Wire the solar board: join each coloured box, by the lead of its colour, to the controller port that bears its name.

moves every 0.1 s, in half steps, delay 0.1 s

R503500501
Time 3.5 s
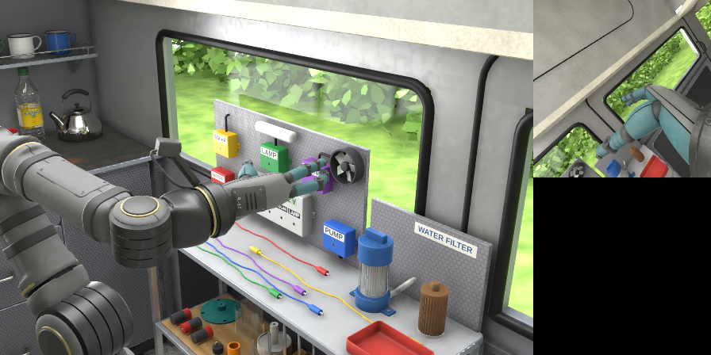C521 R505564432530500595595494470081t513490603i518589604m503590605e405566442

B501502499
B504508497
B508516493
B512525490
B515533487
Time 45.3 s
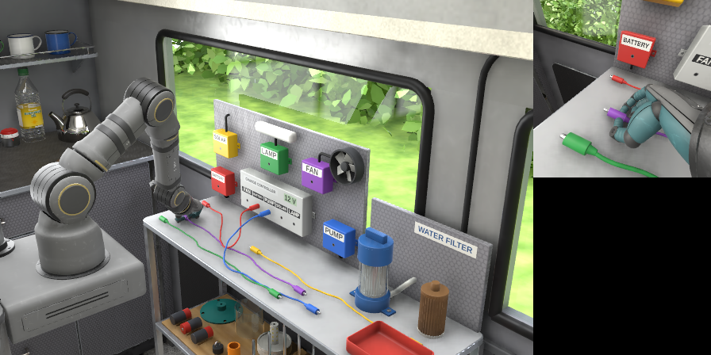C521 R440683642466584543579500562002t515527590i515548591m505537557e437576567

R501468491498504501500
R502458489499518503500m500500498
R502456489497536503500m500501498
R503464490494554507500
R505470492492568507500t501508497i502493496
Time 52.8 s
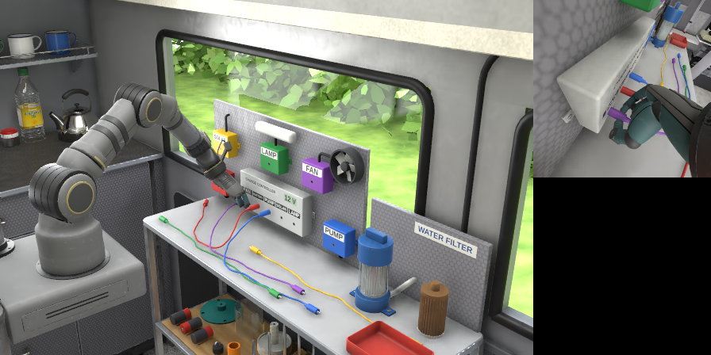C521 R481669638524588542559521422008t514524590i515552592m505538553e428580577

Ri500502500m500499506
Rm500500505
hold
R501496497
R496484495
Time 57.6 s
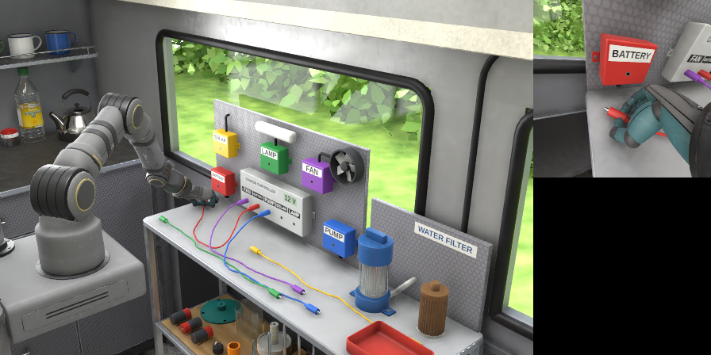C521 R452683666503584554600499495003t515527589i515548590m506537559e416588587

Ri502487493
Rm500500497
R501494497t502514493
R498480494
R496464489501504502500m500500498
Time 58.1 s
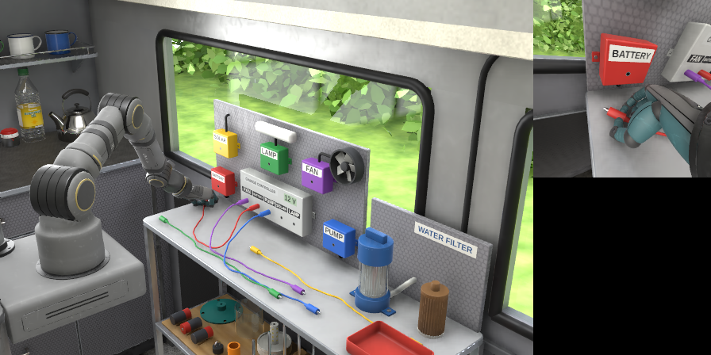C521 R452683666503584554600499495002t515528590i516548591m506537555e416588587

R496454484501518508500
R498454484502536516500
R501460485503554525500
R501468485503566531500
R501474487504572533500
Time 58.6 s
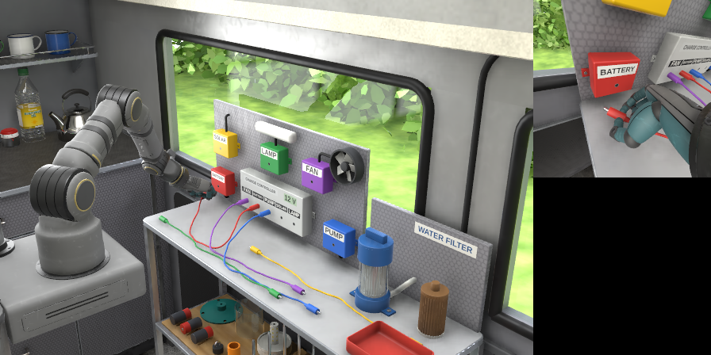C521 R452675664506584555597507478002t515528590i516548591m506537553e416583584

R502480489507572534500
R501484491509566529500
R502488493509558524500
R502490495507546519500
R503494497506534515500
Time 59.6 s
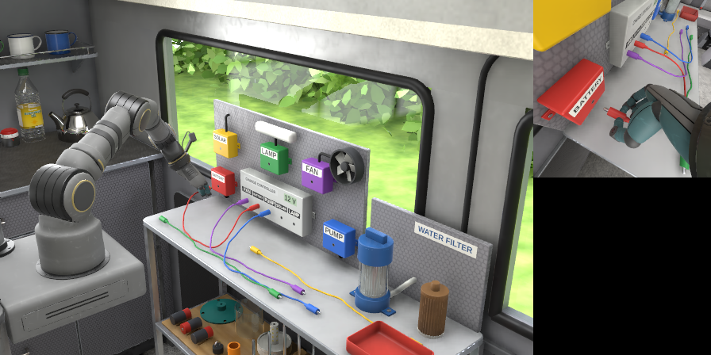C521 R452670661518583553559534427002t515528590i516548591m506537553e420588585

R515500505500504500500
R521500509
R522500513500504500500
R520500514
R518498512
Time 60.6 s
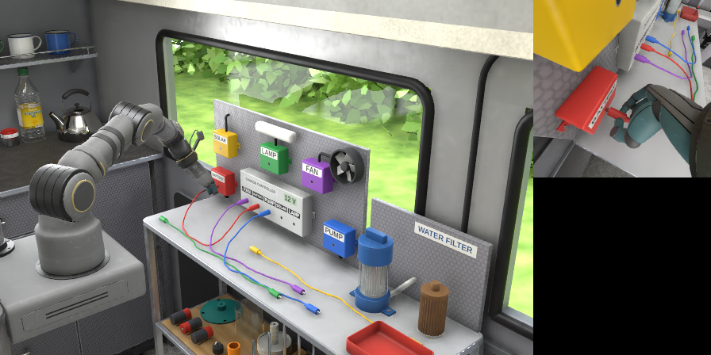C521 R457670665519583552557534425002t514528590i515548591m506537553e421594587

hold
R505498502t504519489i504482487m500501499
R508498505t505521487i505480485
R511498506t505523486i505479484
R514496509
R515496511
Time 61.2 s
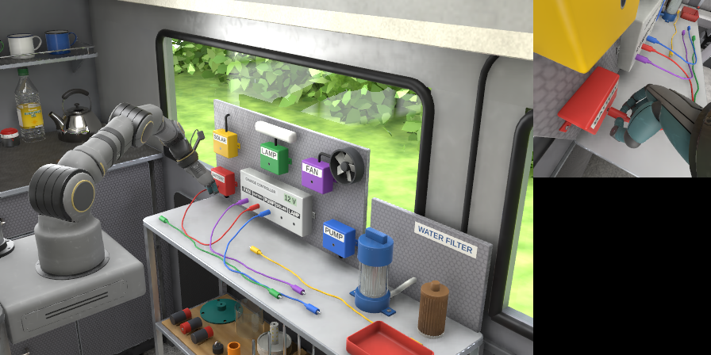C521 R458670666519583552557534425002t514528589i515548591m506538553e421595587

R518496512
R516496513
R518496512
hold
hold
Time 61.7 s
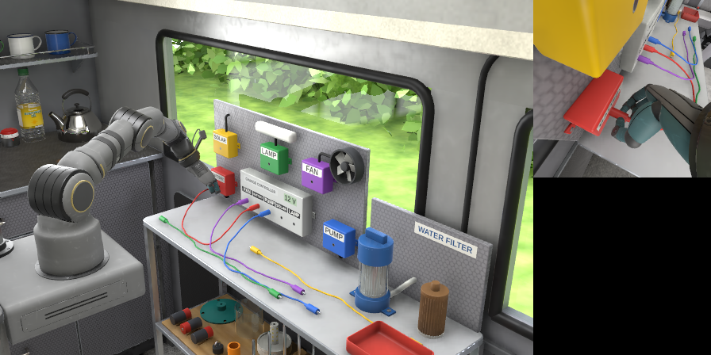C521 R459670667519583552557534425001t513530589i515549592m506538553e421598588

R515496511t505521487
hold
hold
hold
R508496503
R502496499
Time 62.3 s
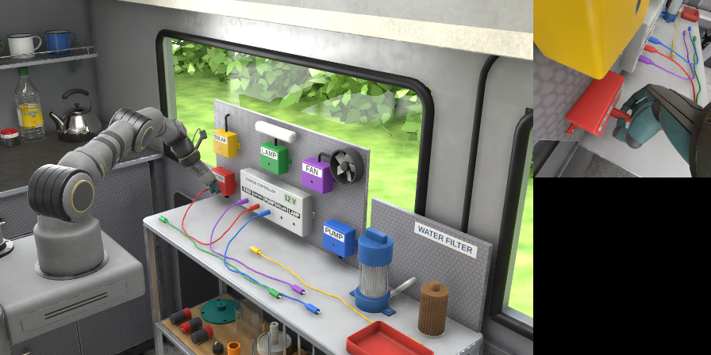C521 R459670667519583552557534425001t512530589i515549592m506538553e421599588

R496496495
R493496492
hold
hold
hold
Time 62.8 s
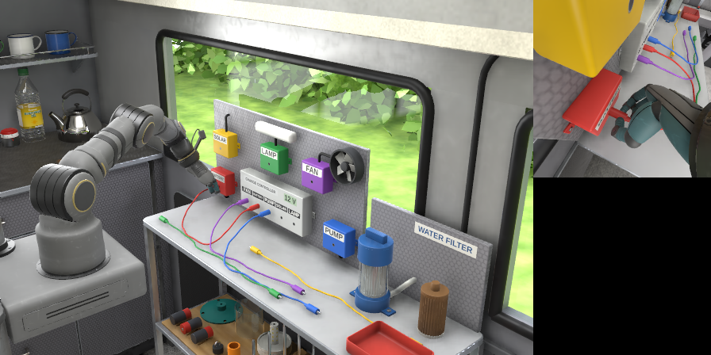C521 R459670666519583553557534425002t514529589i515549592m506538553e421596587

hold
R499498498
hold
hold
Rt503522485i505478483
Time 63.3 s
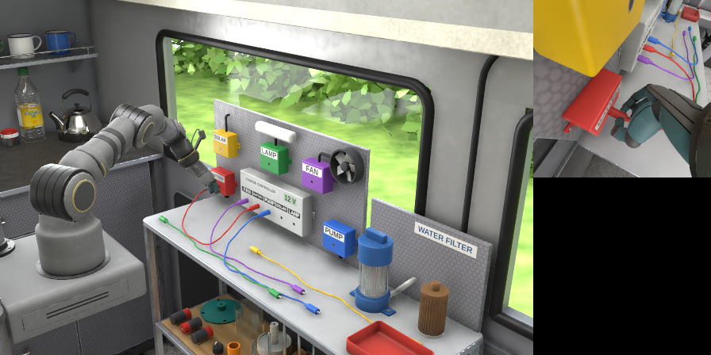C521 R458670666519583553557534425002t514529590i515549592m506538553e421596587

R501498497
hold
hold
R499498498
Rt503516491i504483489
Rt501505498i501494498
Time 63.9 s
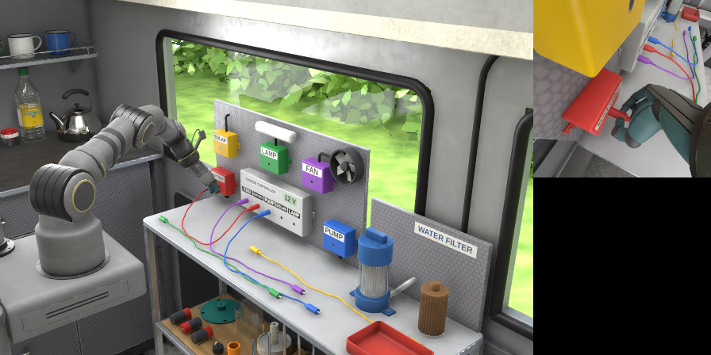C521 R459670666519583553557534425002t513529589i515549592m506538553e421596587

Rt500499500i500501500
Rt500499500
Rt500498499i500501499
Rt500498499i500501499
Rt500494500i500506499m500499502
Rt500494501i499508499m500499505
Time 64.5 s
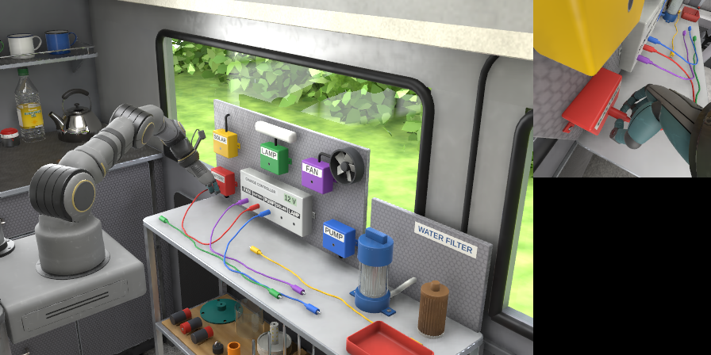C521 R458670666519583553557534425007t513526589i515552592m506538553e421596587

Rt501496501i499506500m500498506
Ri499502500m500499506
Rm500500505
Ri500499500
R501496497
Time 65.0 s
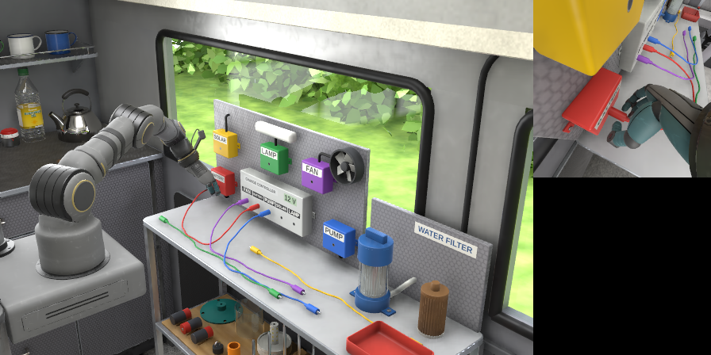C521 R458670666519583553557534425014t514521590i514558591m506536561e421596587

R495484493
R492470486500496500500
R494452468501488497500
R503442445502474495500
R517446416502456489500
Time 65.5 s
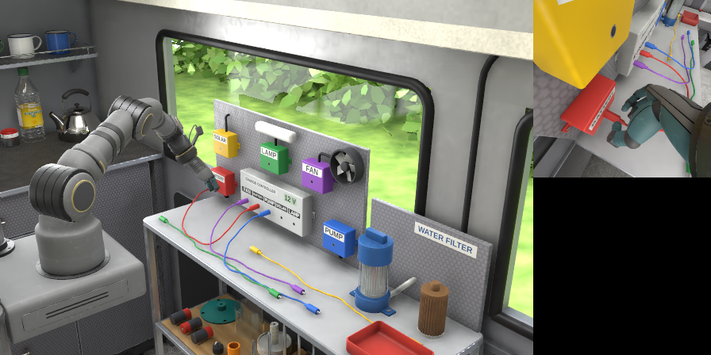C521 R457665664518583554560534428013t514521590i514558591m506536562e421590585

R533460391501442485500
R550480374502432482500
R558496366501430485500
R559508374501436485500
R555512387499442487500
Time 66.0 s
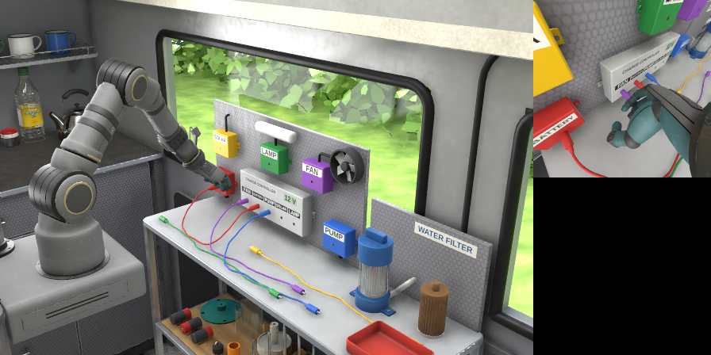C521 R466658641502580560589526462013t514521590i514558591m506536562e424565566

R550516397500446489500e517474440
R548520402498448490500e550488423
R548522402498450490500e576504402
R551520403500448489500
R556520401504444488500
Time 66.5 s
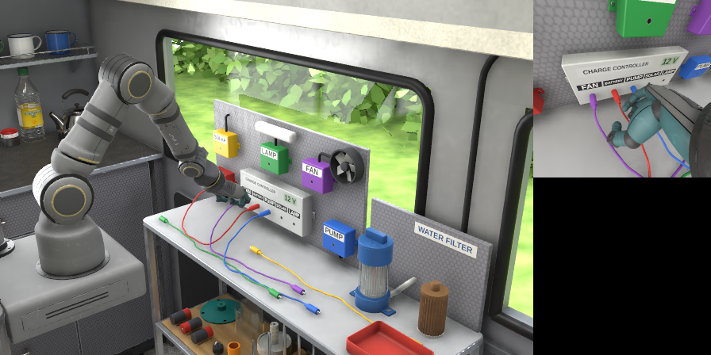C521 R476662619486581557598518498013t514521590i514558591m506536562e430560550

R563522396503440486500
R573528388504436483500
R578532384505434481500
R577534389506436483500
R570532398504444483500
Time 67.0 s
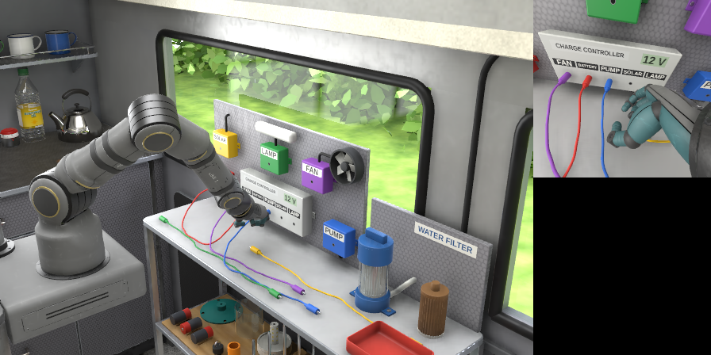C521 R489668597470582549590508542013t514521590i514558591m506536562e449574516

R554530419503456486500e504610404
R539524440501468491500e500580444
R521516466500480496500e501548474
hold
hold
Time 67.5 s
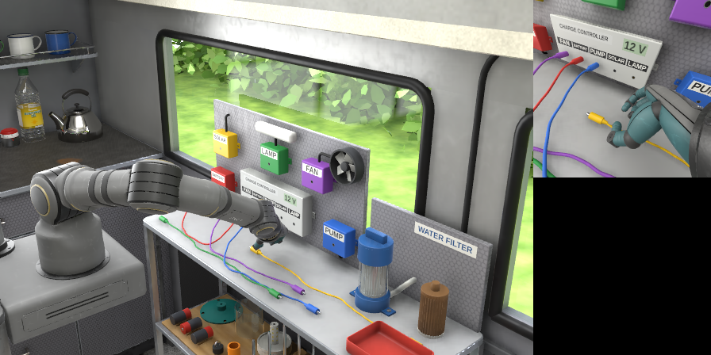C521 R498673583464584541576501565013t514521590i514558591m506536562e451596494

hold
R500500500
hold
R496502506
R489508517500502500500
R481516529500504500500
R474524538
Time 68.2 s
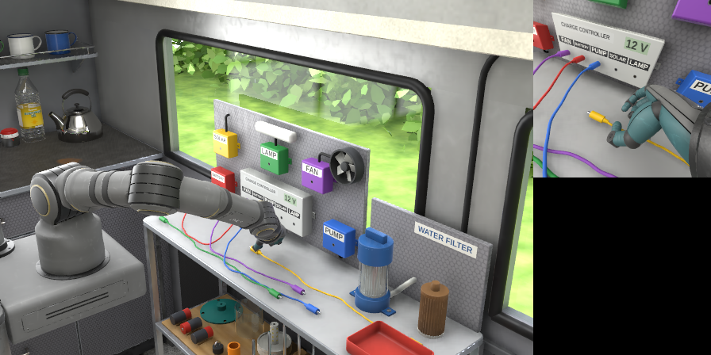C521 R497674584464584541576500565013t514521590i514558591m506536562e451597494

R474528538499504498500
R477534530
R485532521
R492532512500502500500
R496522506
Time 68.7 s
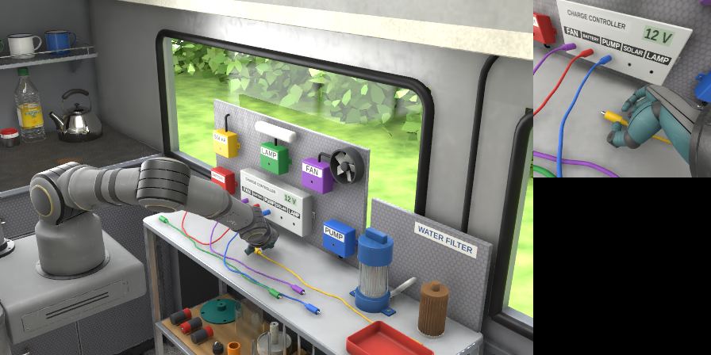C521 R493680590465584542577500563013t514521590i514558591m506536562e454597499

hold
hold
hold
R501500502m500500501
Rt500502500i500497500
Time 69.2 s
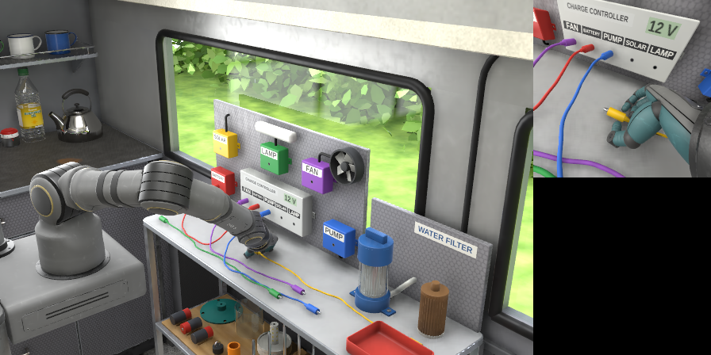C521 R492683591466584542578500563013t514521590i514558591m506536562e455599500

Rt500505500i500495500
hold
R500500500i500495500
Ri500495500
Rt500502500i500495500
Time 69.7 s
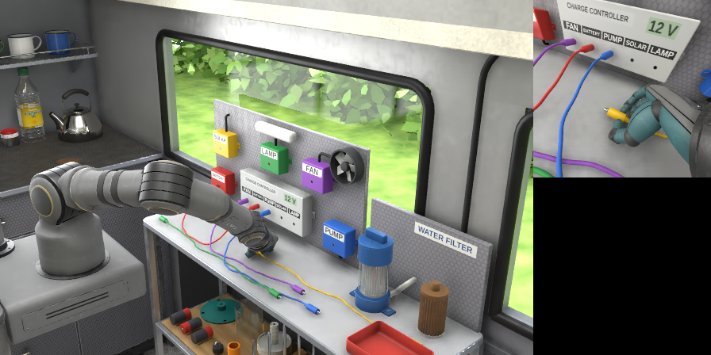C521 R492683591466584542578500563006t514526590i515552592m506536562e455599500

Rt500501500i500495500
Rt501503498i501496497m500500499
Rt501509495i502491494m500500497
Rt502514492i503488491
Rt501513494i502489493m500500497
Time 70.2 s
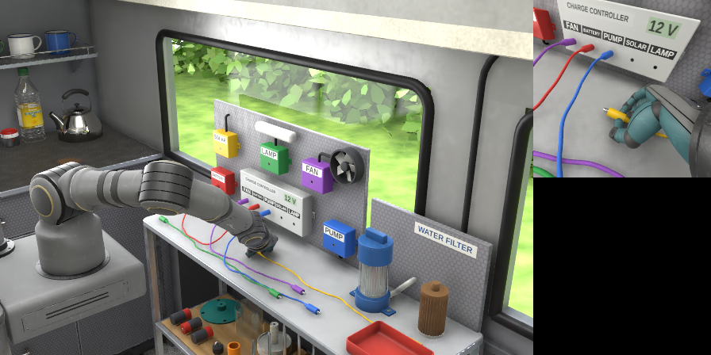C521 R492683591466584542578500563003t515527589i515548591m506536561e455599500

Rt502514494i503487493m500500497
hold
Rt502514493m500500497
R500498500
R500484496
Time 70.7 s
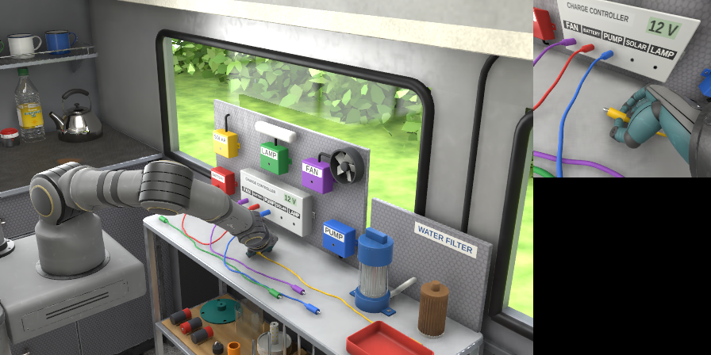C521 R492683591466584542578500563002t514528590i515548591m506536556e455599500

R498466494500504500500m500500498
R493446498499516503500
R483434506496534506500
R475428518493554509500m500501499
R468426527492568512500
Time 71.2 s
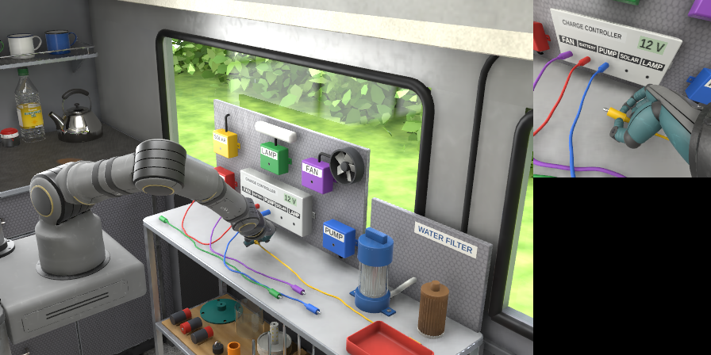C521 R491674591469584545584502553002t514528590i515548591m506537554e452589501

R462426536492576512500
R460426546492576512500
R462434551495568508500e383400652
R464440557497556508500e392434621
R466450556498548507500e405460592
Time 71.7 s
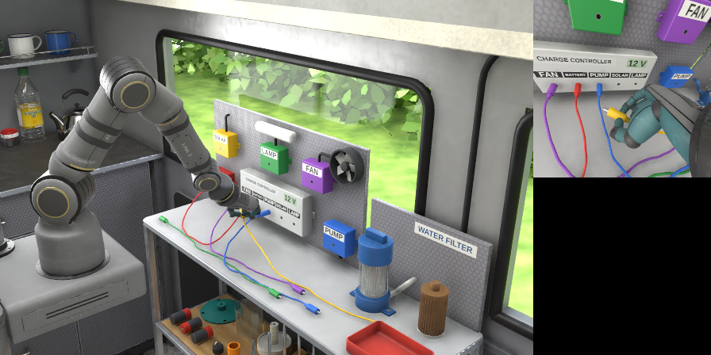C521 R483660600487585552599512504003t514528590i515548591m506537553e435559531

R463454559498544507500
R458458568500544506500
R450460577501544508500
R445462586500544511500
R436460602501550513500
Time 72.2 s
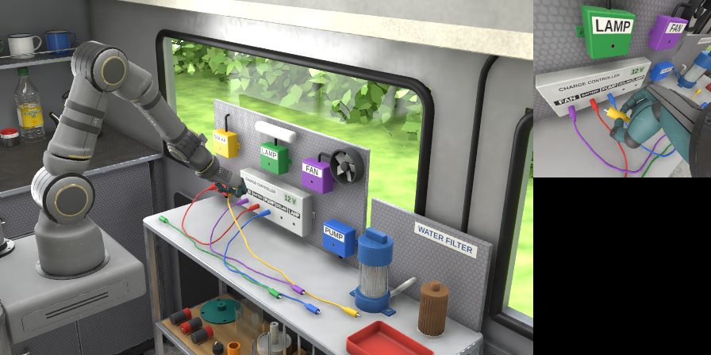C521 R475650614501584554595516472003t514528590i515548591m506537553e418553546

R428456620501554513500
R424456637502558512500
R426458642502558512500
R438468633502552512500
R454476619502542510500
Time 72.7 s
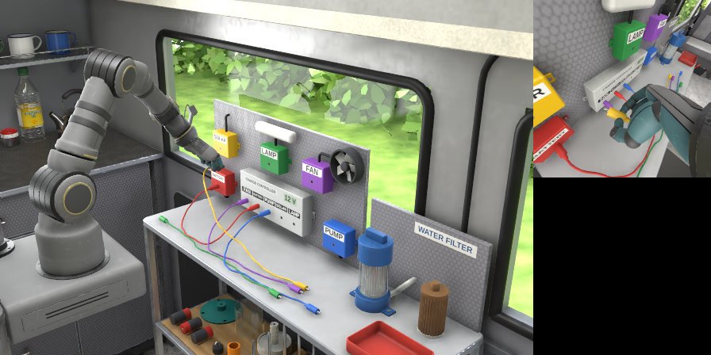C521 R461641640515585551575524438003t514528590i515548591m506537553e419559560

R470486595502530506500
R482492571503522503500
R492496542
hold
hold
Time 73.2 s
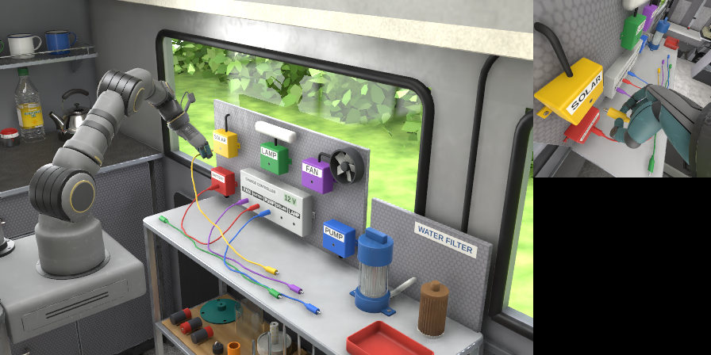C521 R455639657521585548561527425003t514528590i515548591m506537553e419574577

R502498499
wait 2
R509498501500504500500
R517498504500508500500
R523498510
R525498514
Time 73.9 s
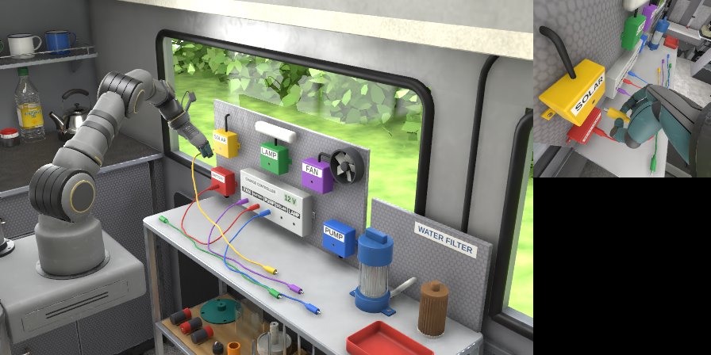C521 R456639658522585548559528424003t514528590i515548591m506537553e420575578

R522498513500502500500
R520498512
R516498509
R514498508
hold
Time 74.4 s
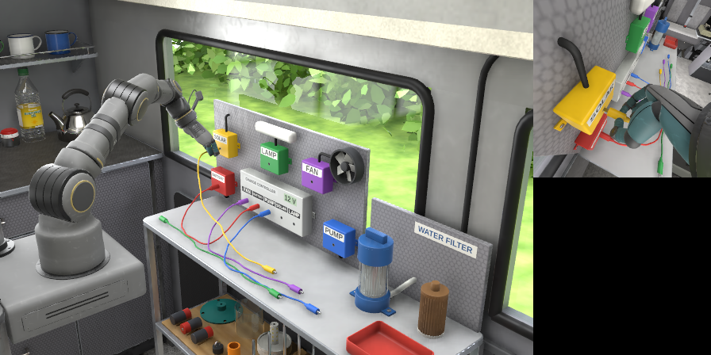C521 R460639661523585548558527423003t514528590i515548591m506537553e420580581

hold
hold
Rt504514493m500500499
hold
hold
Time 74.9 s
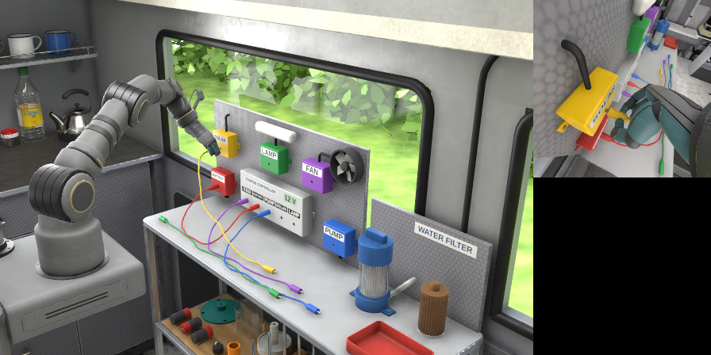C521 R461639661523585548558527423002t514528589i515548591m506537553e420581581

R508498503t504520488i504482487
R508498505t505522486i505480485
R512498508t505523486i505479485
R514498509
R518498512
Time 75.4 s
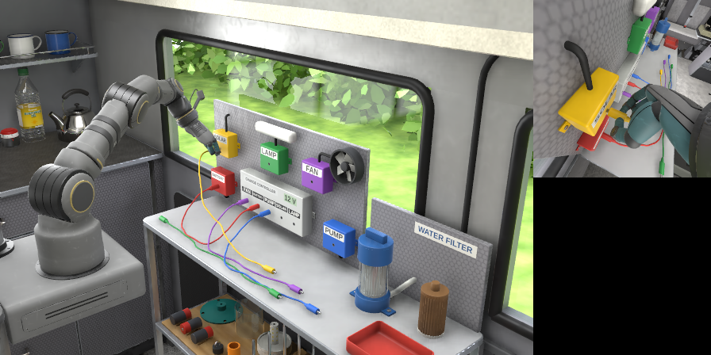C521 R461638661523585547558527423002t514529590i515548591m506537552e420582582

R518498514i505478484
R521498515
R518498512t505522486i506478483
R518498512
hold
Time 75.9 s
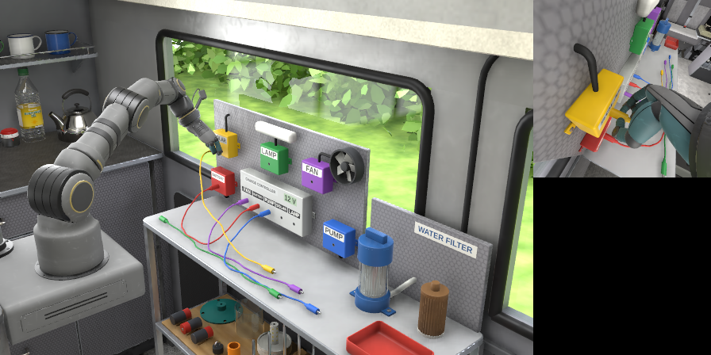C521 R462638663523585547557527423001t512529589i515549592m506537552e420585583

hold
R514498509
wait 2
R508498503
R502498499
R496498495
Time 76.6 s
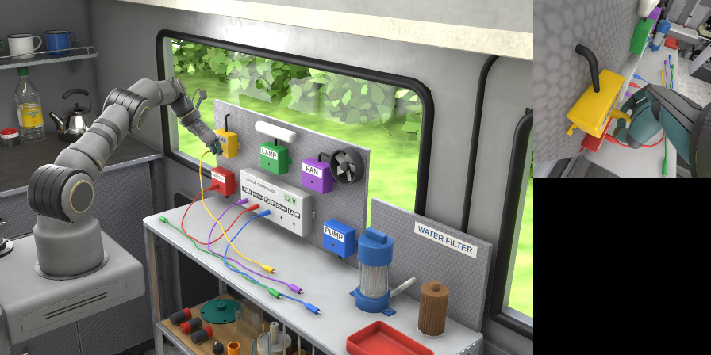C521 R462638663523585548557527423001t511530589i515549592m506537552e420585584

R493498492
hold
hold
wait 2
R501498497
hold
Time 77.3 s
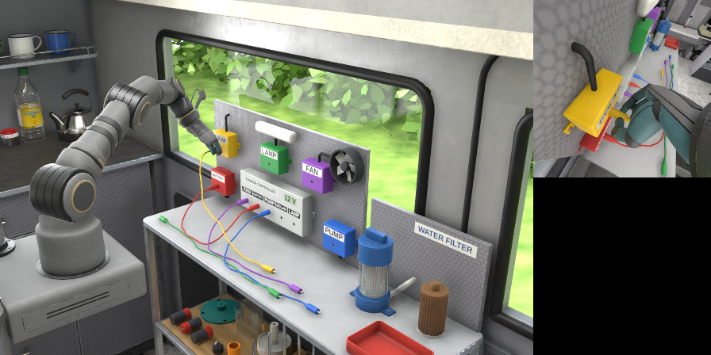C521 R462638662523585548558527423001t513529590i515549592m506537552e421582582

hold
hold
R501498497
Rt504522485
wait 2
Rt503516490i504483489
Rt501505498i501494498
Rt500499500i500501500
Rt500499500
Rt500499499i500502499
Rt501498499i500502499
Rt500494500i499507499m500500502
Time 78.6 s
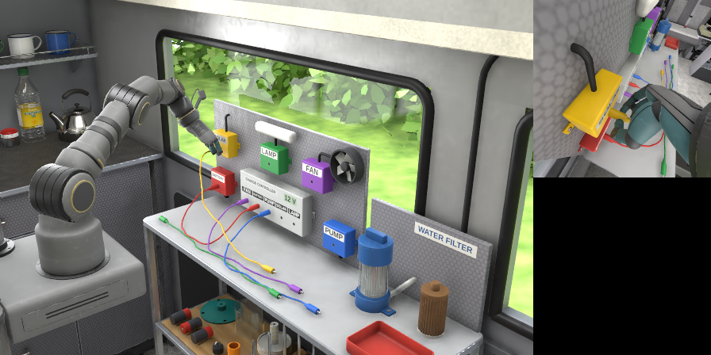C521 R462638662523585548558527423005t513527590i515551592m506537552e421583582

Rt500492501i499508499m500500505
Rt500496501i499505500m500499507
Rt501500500m500499506
Rm500500505
Rt501501500i500499500
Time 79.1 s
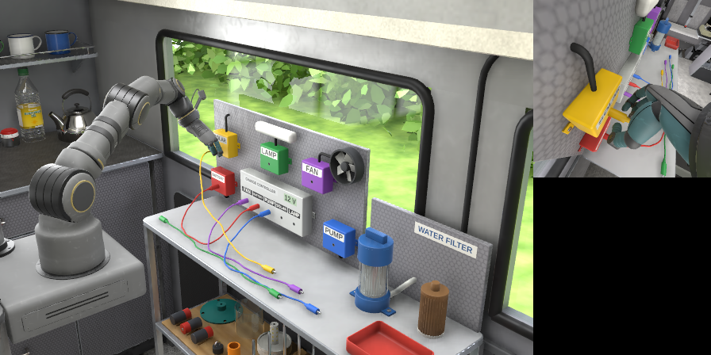C521 R462638662523585548558527423015t513520590i514558591m506536559e421583582

R499496498
R495484493
R491470487498496501500
R492456469491486499500
R497452448482474498500
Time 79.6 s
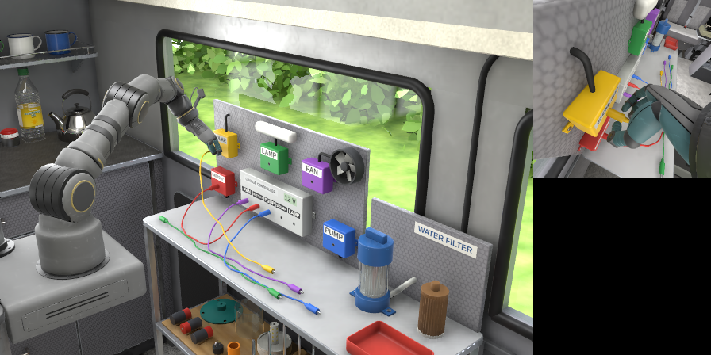C521 R461636662523585548558527423013t514521590i514557591m506537562e420581581

R509464424471460496500
R523484405462448495500
R537510389457440495500
R546530381455438494500
R552544375453438495500
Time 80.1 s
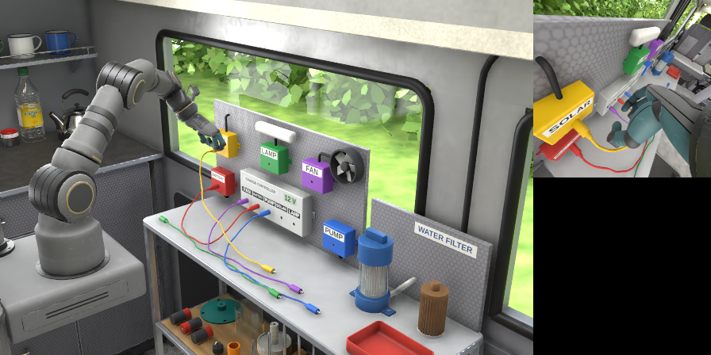C521 R463631646513593535579511440013t514521590i514557591m506537562e422566568

R555554371453438495500
R557560371454438496500
R557564371455438496500
R558568373455438496500
R556570373455438496500
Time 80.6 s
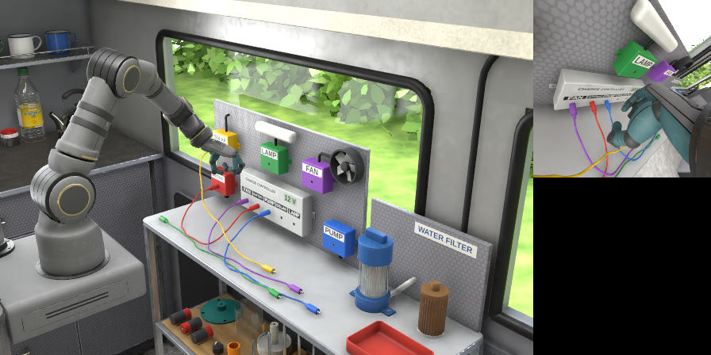C521 R475643619508599507598494481013t514521590i514557591m506537562e423557554

R556572373455438496500
R557574375457438495500
R555578376457438495500
R553578381457440495500
R548574391460446496500
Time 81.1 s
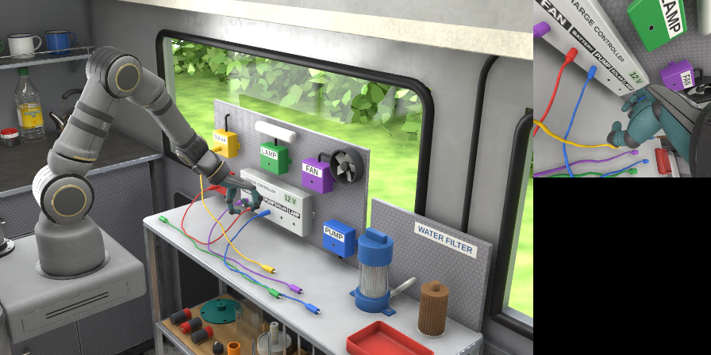C521 R487658591515597480595491529013t514521590i514557591m506537562e425556547

R541564407466452496500
R532550428473462497500
R522538446481472496500
R514522471489484498500
R508510486
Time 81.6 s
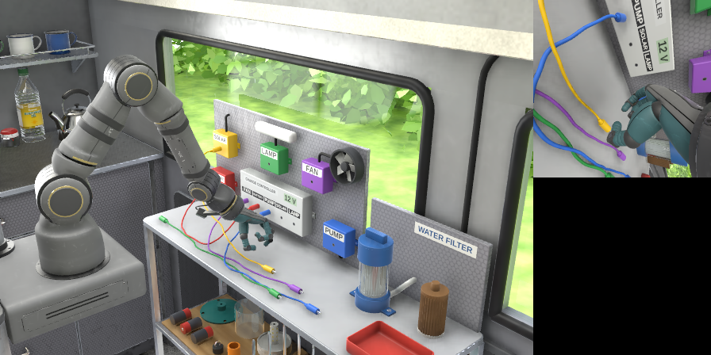C521 R496671572527589464580500560013t514521590i514557591m506537562e433560545

hold
hold
R502500499500498500500
R509512495500490500500
R513528491499482498500
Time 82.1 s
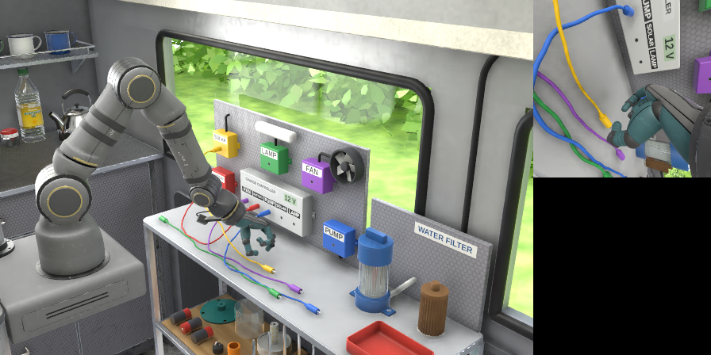C521 R497672570529588463578501563013t514521590i514557591m506537562e435561544

R515542488501480497500
R513546489502482499500
R510542492502488499500
R506534493
R503522497
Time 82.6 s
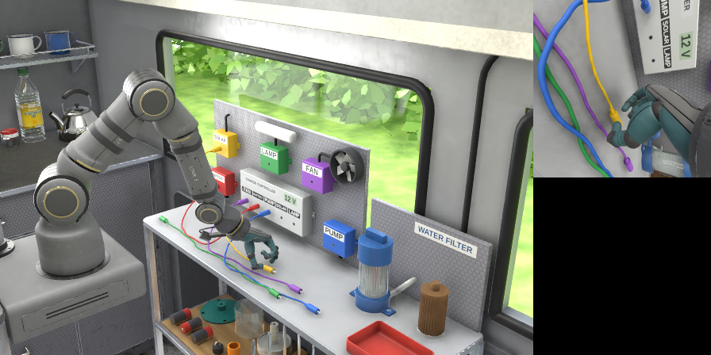C521 R500680568534588467570500572013t514521590i514557591m506537562e442566541

hold
hold
hold
Rt500502500i500497500
Rt500504500i500495500
Rt500504500
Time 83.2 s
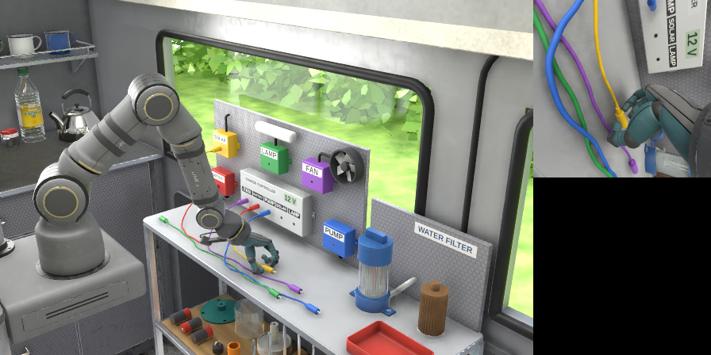C521 R500682568534588468569499572012t514522590i514556592m506537562e444568541

R501500502t500503500i500495500
Rt500502500i500495500
Rt500502500i500495500
Rt500503500
Rt501503498i501495497
